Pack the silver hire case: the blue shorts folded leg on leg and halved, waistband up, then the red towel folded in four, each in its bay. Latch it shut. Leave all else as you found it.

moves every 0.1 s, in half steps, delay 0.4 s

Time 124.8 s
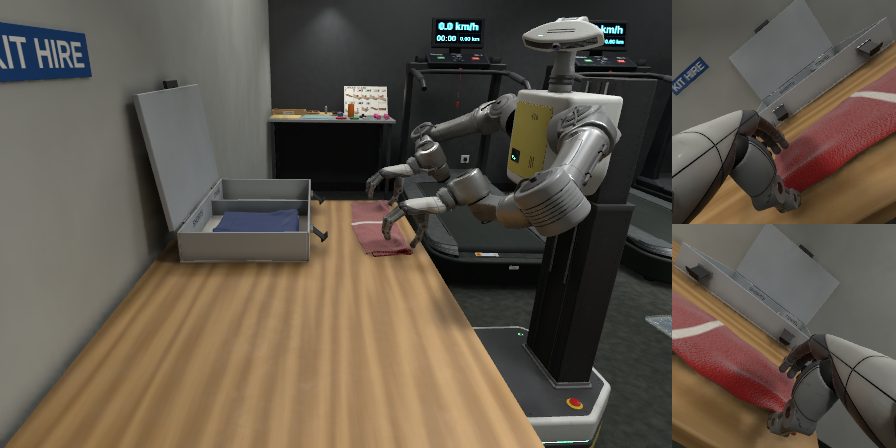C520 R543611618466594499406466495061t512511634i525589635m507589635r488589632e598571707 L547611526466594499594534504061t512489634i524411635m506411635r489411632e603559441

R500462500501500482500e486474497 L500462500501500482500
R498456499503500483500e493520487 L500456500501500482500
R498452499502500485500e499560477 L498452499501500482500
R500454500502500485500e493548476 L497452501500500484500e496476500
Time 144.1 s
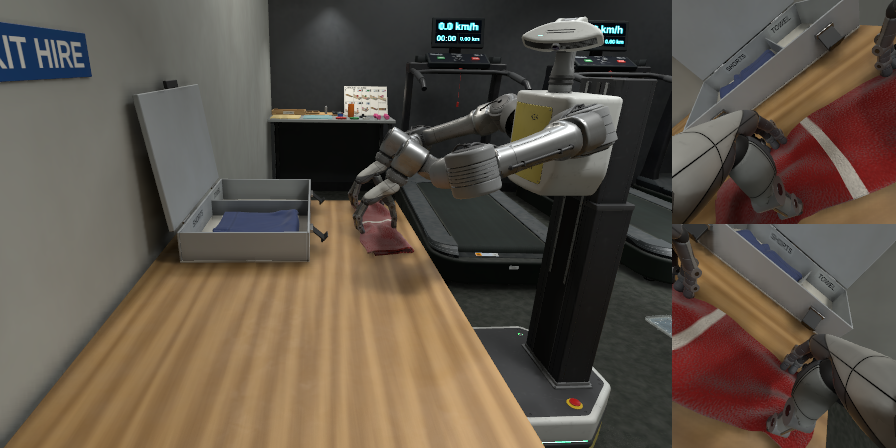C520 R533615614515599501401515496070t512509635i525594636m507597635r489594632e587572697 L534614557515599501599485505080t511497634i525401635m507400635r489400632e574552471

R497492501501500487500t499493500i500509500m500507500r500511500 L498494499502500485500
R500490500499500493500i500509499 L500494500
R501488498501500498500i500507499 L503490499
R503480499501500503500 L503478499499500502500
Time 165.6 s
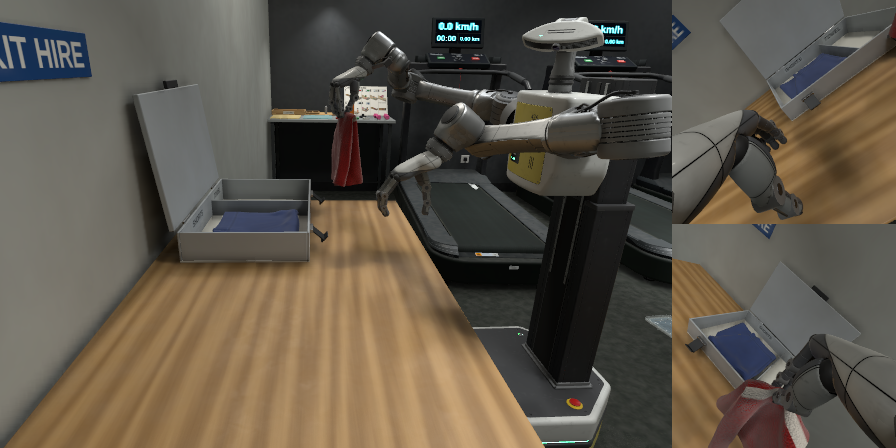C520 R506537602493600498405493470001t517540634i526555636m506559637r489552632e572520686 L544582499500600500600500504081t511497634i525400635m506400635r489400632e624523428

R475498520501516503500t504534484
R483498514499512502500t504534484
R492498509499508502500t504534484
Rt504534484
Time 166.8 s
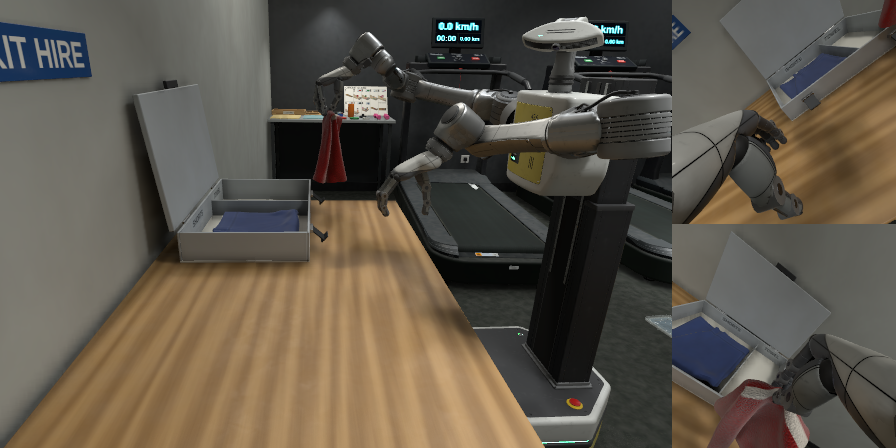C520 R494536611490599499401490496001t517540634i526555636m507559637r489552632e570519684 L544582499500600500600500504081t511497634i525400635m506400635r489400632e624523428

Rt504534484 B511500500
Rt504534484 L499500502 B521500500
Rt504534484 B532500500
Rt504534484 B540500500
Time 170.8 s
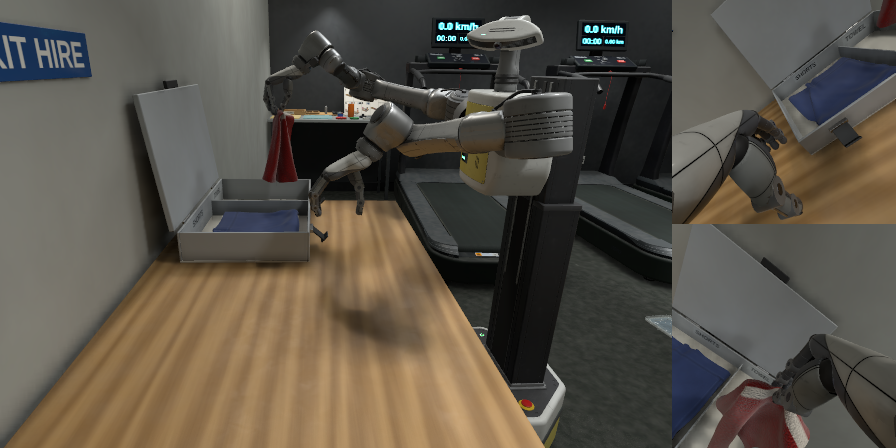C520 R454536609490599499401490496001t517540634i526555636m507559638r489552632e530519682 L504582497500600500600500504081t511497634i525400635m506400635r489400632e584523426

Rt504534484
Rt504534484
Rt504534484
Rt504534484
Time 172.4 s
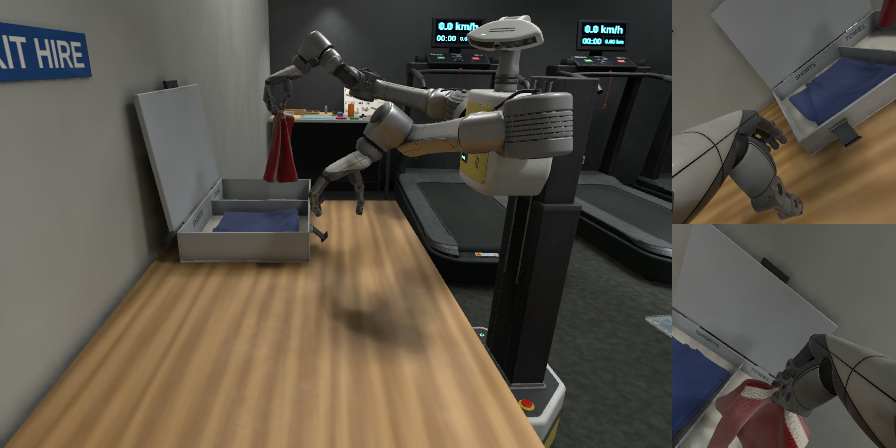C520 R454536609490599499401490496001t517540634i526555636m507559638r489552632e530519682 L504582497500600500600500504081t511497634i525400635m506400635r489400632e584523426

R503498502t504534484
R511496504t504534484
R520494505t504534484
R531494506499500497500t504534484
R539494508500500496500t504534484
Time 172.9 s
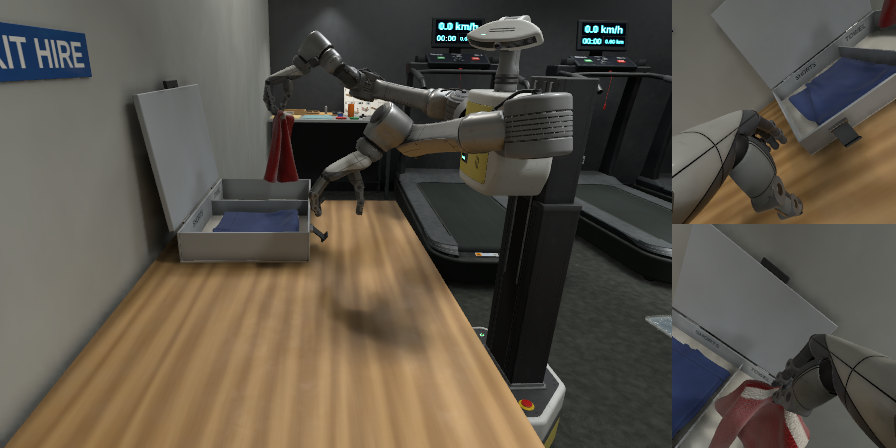C520 R454536609490599499401490496001t517540634i526555636m507559638r489552632e530519682 L504582497500600500600500504081t511497634i525400635m506400635r489400632e584523426

R541494509t504534484
R542496507500500496500t504534484
R542498507t504534484
R540496506500500496500t504534484
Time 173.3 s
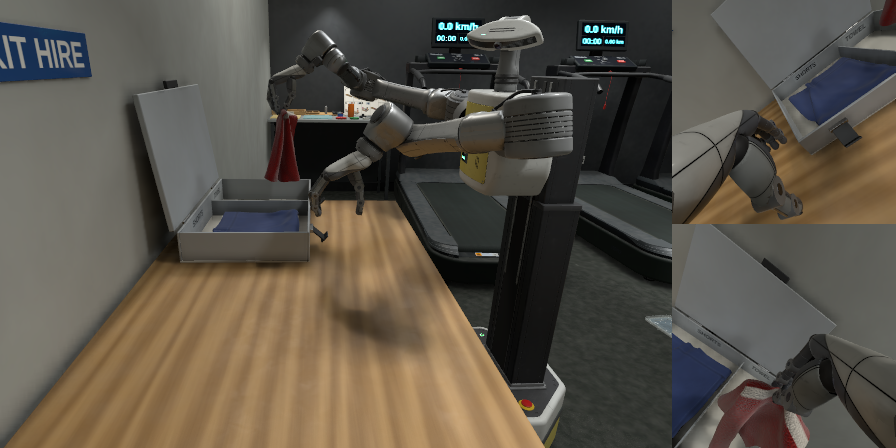C520 R458536610490600499401490496001t517540634i526555636m507559638r489552632e532519684 L504582497500600500600500504081t511497634i525400635m506400635r489400632e584523426

R541496505t504534484
R541498505500500496500t504534484
R542500503t504534484
R542500503500500496500t504534484
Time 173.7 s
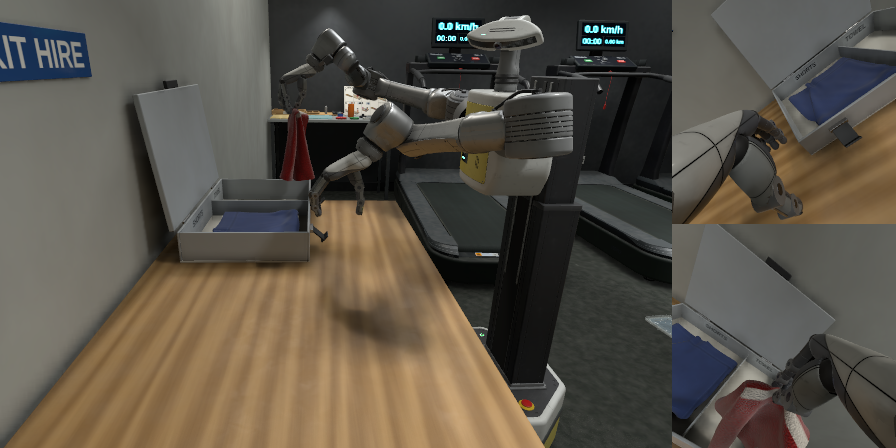C520 R467535611492600499400492495001t517540634i526555636m507559638r489552632e534518688 L504582497500600500600500504081t511497634i525400635m506400635r489400632e584523426

R541500505t504534484
R542502503500500496500t504534484
R542502503t504534484e512490511
R539504504500500496500t504534484
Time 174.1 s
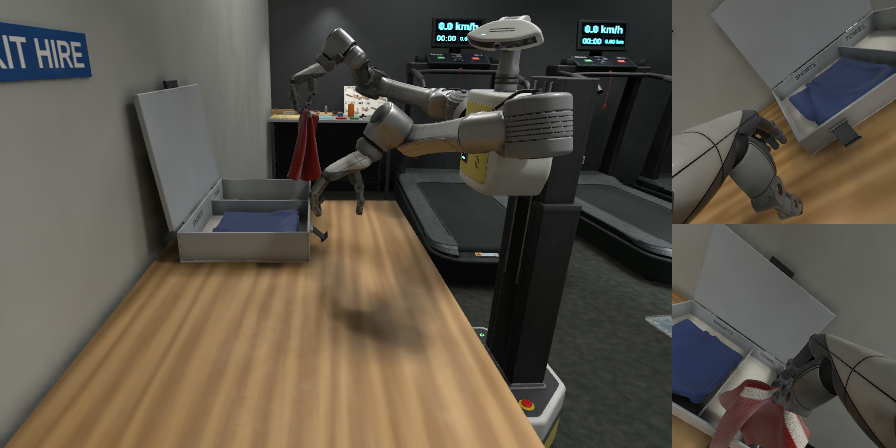C520 R474535612495600499400495495001t517540634i526555636m507559638r489552632e537517691 L504582497500600500600500504081t511497634i525400635m506400635r489400632e584523426

R532512504501500494500t504534484
R521524503500500491500t504534484
R506532501500502491500t504534484
R496536500500500491500t504535484
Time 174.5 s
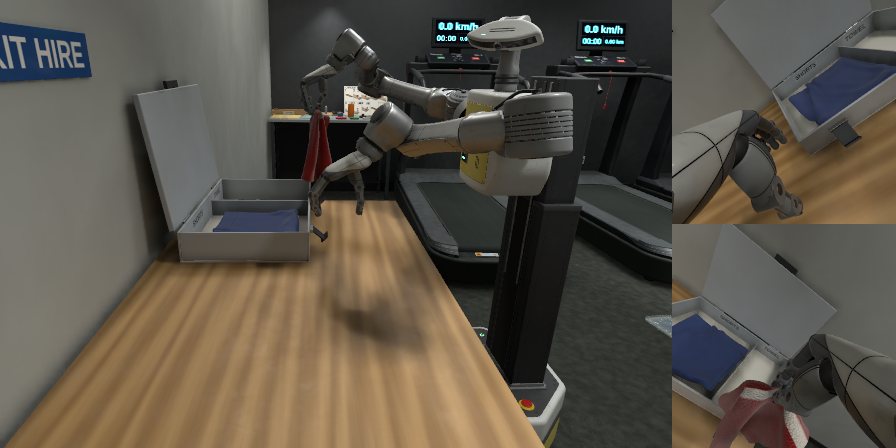C520 R484536612497600500400497495001t517540634i526555636m507559637r489552632e540516694 L504582497500600500600500504081t511497634i525400635m506400635r489400632e584523426

R488534500500500491500t504535484
R481532501499500493500t504535484
R473524499501500494500t504535483
R469518499500500496500t504535483
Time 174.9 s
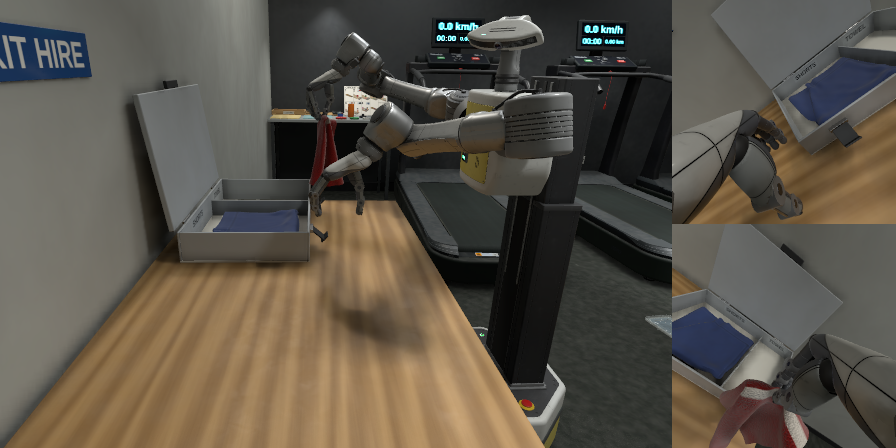C520 R489541613502600500400502496001t517540634i526555636m507559637r489552632e541517695 L504582497500600500600500504081t511497634i525400635m506400635r489400632e584523426

R466516499500500496500t504535483
R465516501500500496500t504535483
R466514499500502496500t504535483
R466516499500502496500t504535483
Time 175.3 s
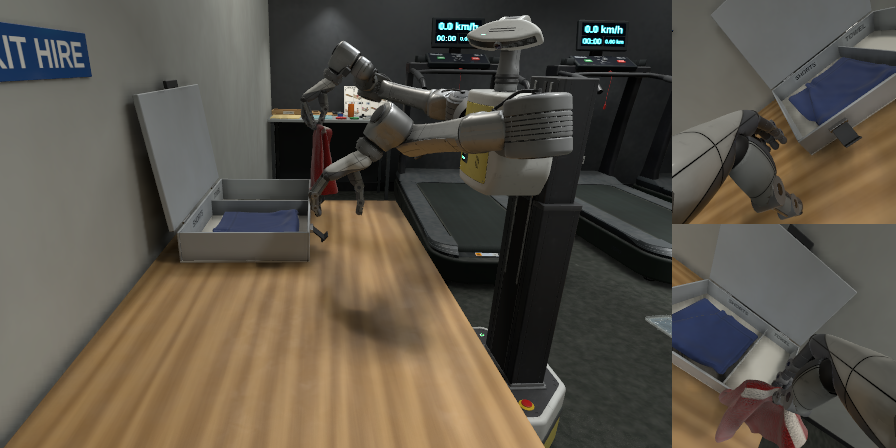C520 R485548612508600501400509495001t517540634i526555636m507559637r489552632e538520694 L504582497500600500600500504081t511497634i525400635m506400635r489400632e584523426

R466518499499500497500t504535483
R469520499499500497500t504535483
R470522500501500498500t504535483
R470522500501500498500t504535483
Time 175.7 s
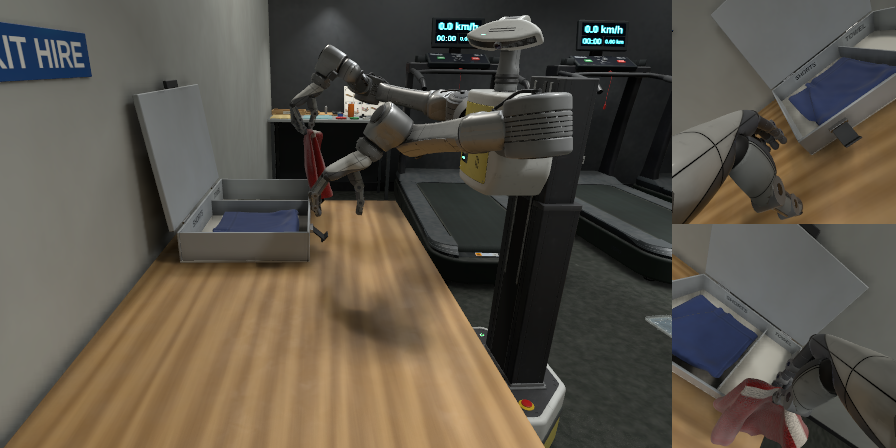C520 R477552612513599501401513496001t517540634i526555636m507559637r489552632e535523690 L504582497500600500600500504081t511497634i525400635m506400635r489400632e584523426

R470522500499500497500t504535483
R472524501499500497500t504535483
R472526501501500498500t504535483
R472526501501500498500t504535483
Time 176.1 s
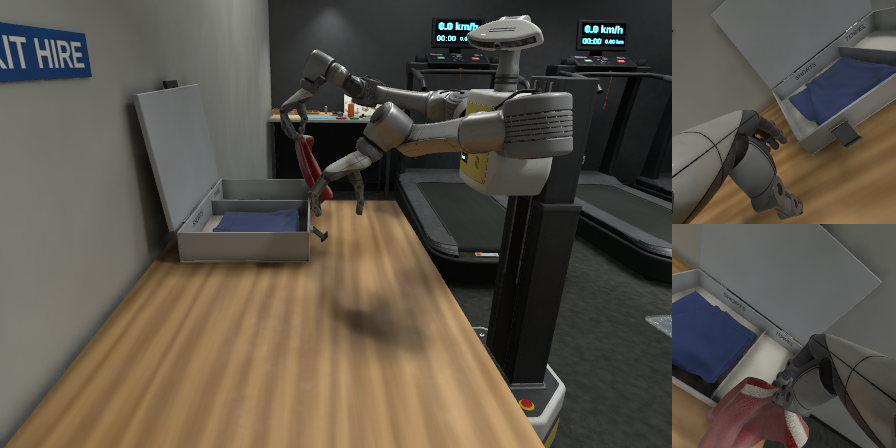C520 R470556612516599501401516496001t517540634i526555636m507559637r489552632e532526687 L504582497500600500600500504081t511497634i525400635m506400635r489400632e584523426

R472526501499500497500t504535483
R472526501t504535483
R473526499500502500500t504535483
R475526500t504535483
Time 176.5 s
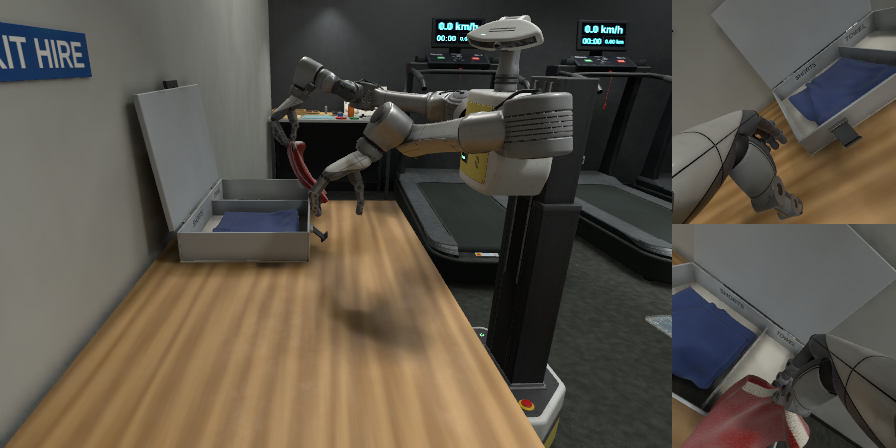C520 R462563611519598501402519495001t517539634i526555636m507559637r489552632e530529683 L504582497500600500600500504081t511497634i525400635m506400635r489400632e584523426

R475526500500500500500t504535483
R472526501t504535483e490508481
R474526501t504535483
R475526500t504535483
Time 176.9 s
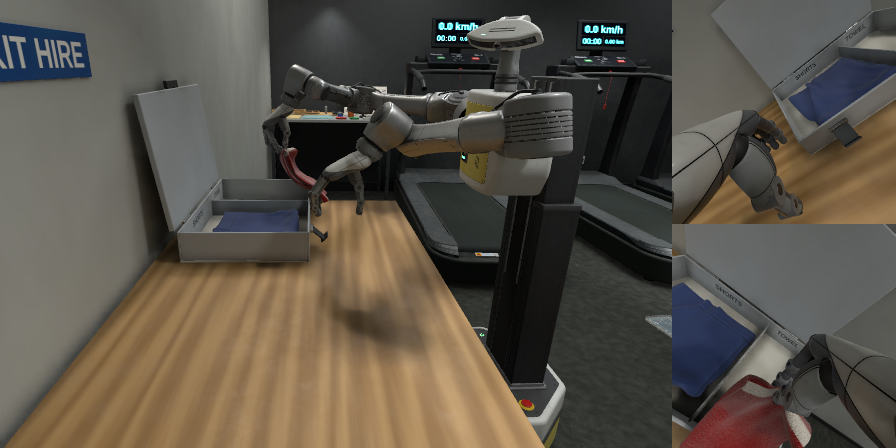C520 R456569611521598501402521496001t517539634i526555636m507559637r489552632e527532679 L504582497500600500600500504081t511497634i525400635m506400635r489400632e584523426

R475526500t504535483
R477528501t504535483
R479528500t504535483
R479526500t504535483
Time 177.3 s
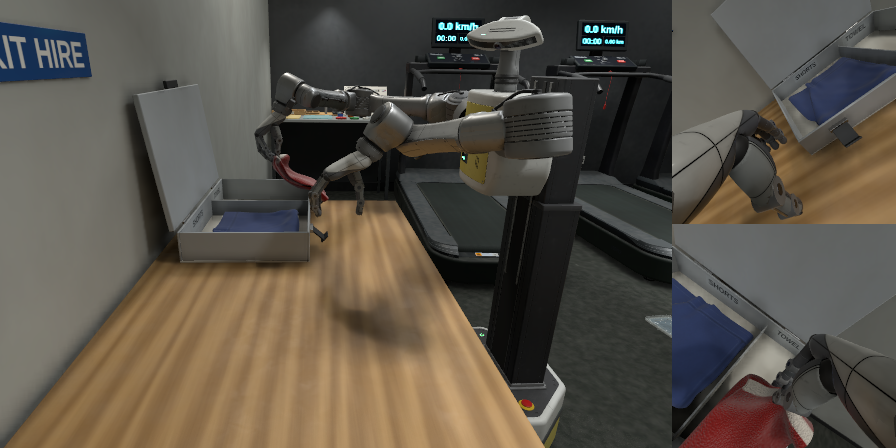C520 R449575611521598501402521496001t517539634i526555636m507559637r489552632e525534676 L504582497500600500600500504081t511497634i525400635m506400635r489400632e584523426

R484518500t504535483
R490512501t504535483
R496504503t504535483
R501500503t504535483
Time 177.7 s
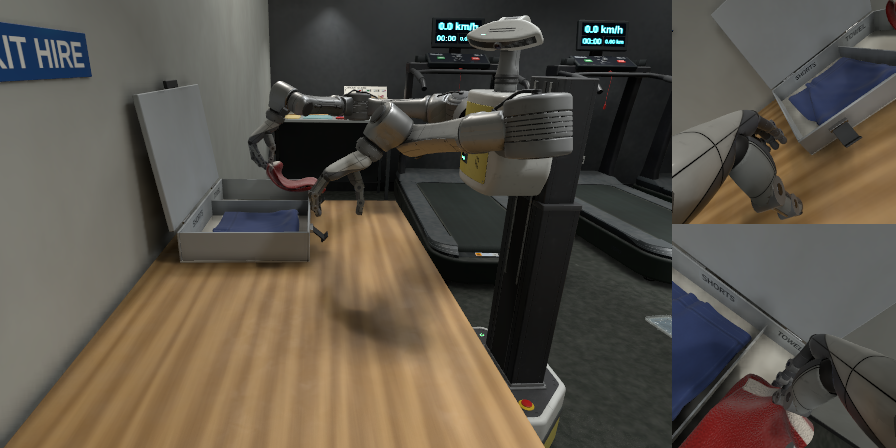C520 R444582610521598501402521496001t517539634i526555636m507559637r489552632e523538672 L504582497500600500600500504081t511497634i525400635m506400635r489400632e584523426

Rt504535483
Rt504535483
Rt504535483
Rt504535483
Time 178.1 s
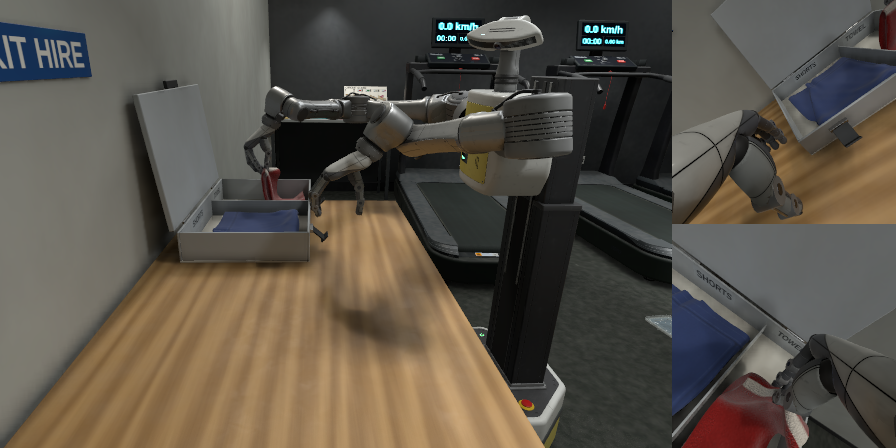C520 R441585610521598501402521496001t517539634i526555636m507559637r489552632e523540670 L504582497500600500600500504081t511497634i525400635m506400635r489400632e584523426

Rt504535483
Rt504535483
Rt504535483
R502498501t504535483
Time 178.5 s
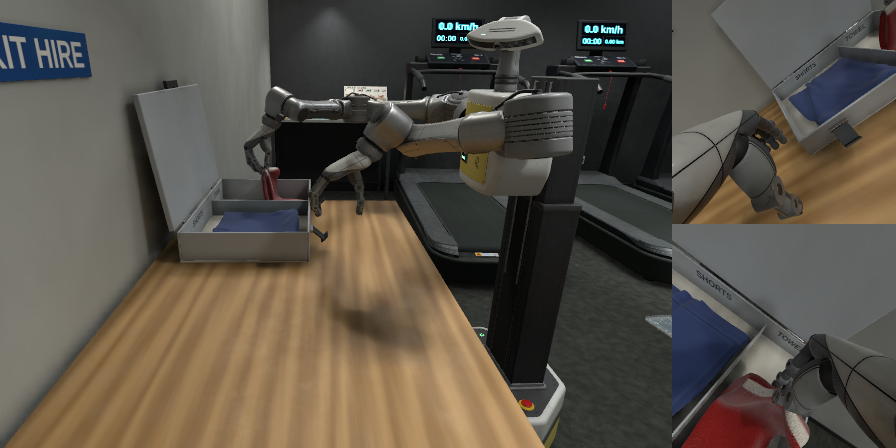C520 R441585610521598501402521496001t517539634i526555636m507559637r489552632e523540670 L504582497500600500600500504081t511497634i525400635m506400635r489400632e584523426

R499502502t504535483
R497504501t504535483
R496506500t504535483
R495506502t504535483
R495506502t504535483
R495506502501500503500t504535483
R495506502t504535483
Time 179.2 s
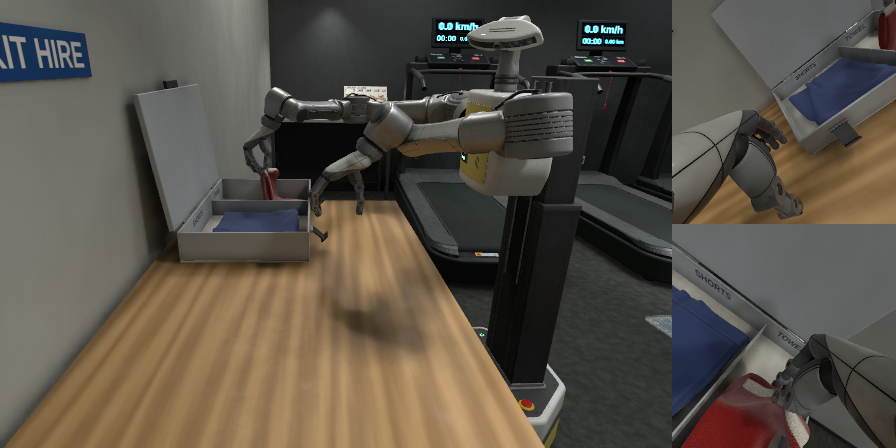C520 R440586610521598501402521496001t517539634i526555636m507559637r489552632e522540670 L504582497500600500600500504081t511497634i525400635m506400635r489400632e584523426

R496506500t504535483
R496508500t504535483
R495508502t504535483
R495506502t504535483
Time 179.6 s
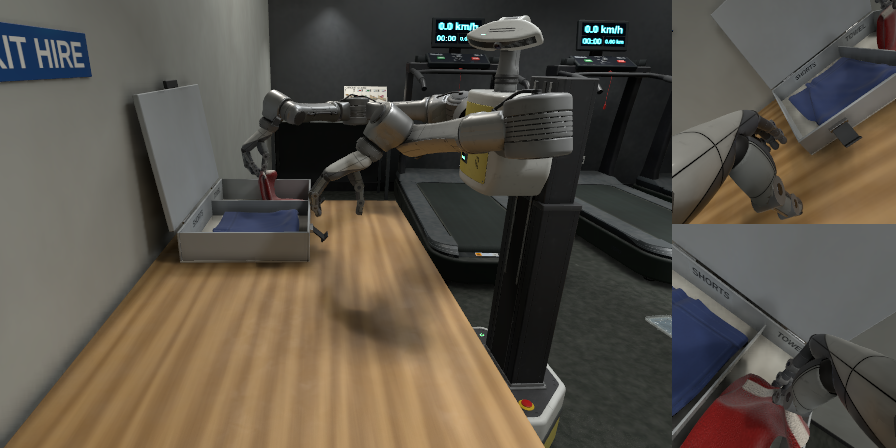C520 R438588610520598501402520496001t517539634i526555636m507559637r489552632e522541668 L504582497500600500600500504081t511497634i525400635m506400635r489400632e584523426

R495506502t504535483
R495506502499500502500t504535483
R495506502t504535483
R496506503t504535483
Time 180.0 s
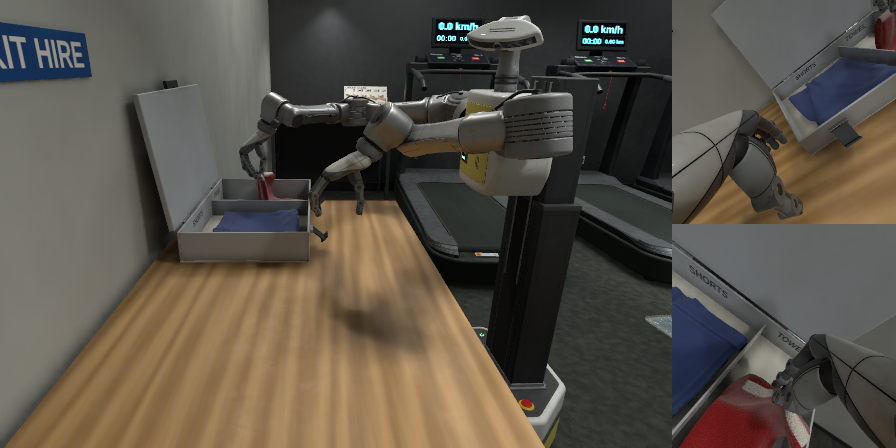C520 R436590610520598501402520496001t517539634i526555636m507559637r489552632e522542667 L504582497500600500600500504081t511497634i525400635m506400635r489400632e584523426

R496506503t504535483
R495506502t504535483
R495508502501500503500t504535483
R496508500t504535483
